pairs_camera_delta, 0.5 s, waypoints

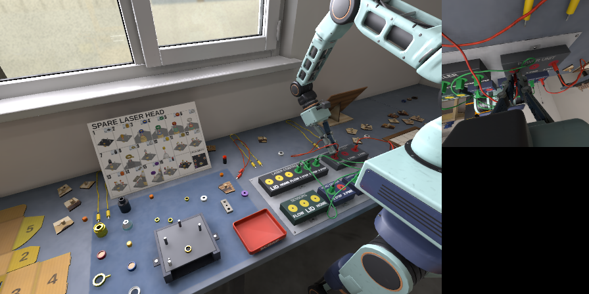R 452 5 877, 43 90 -8, 83 -35 44, 10. Base. Camera 587, -4 -82 -57

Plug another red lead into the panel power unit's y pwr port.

position x=+0 y=+9 z=+6 rotation rx=+0.1 ry=+0.0 rz=+0.0 grip=-10 | base forward=+0 left=+0 turn_left=+0.0
